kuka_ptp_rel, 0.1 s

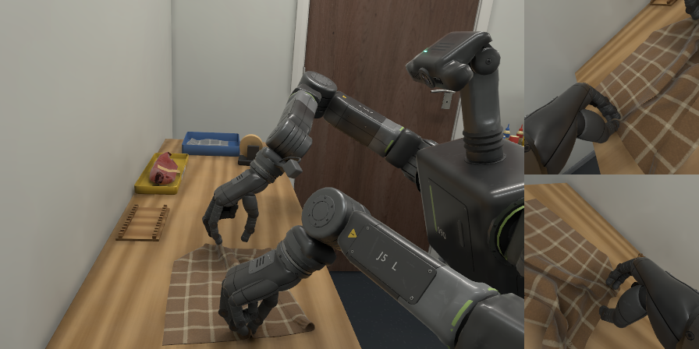R joints 136 28 -109 110 -107 65 -100, 567 -45 841, 3 2 -100, 99 15 3, 38, tips 15 20 124, 24 73 125, 6 73 125, -10 40 66, -21 39 60. L joints 115 59 -88 122 66 -73 61, 541 197 817, 2 -4 -100, -99 12 -2, 0, tips 15 -41 123, 22 -53 125, 8 -51 124, -10 -43 56, -22 -42 51. Torso joints 100. Base. Camera 578 722 1231, -8 -95 -32, -100 7 6

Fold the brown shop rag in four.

R: PTP_REL {A1 -0.21, A2 -0.43, A3 -0.16, A4 0.70, A5 -0.74, A6 0.61, A7 2.18}
R: GRIP(38.1)
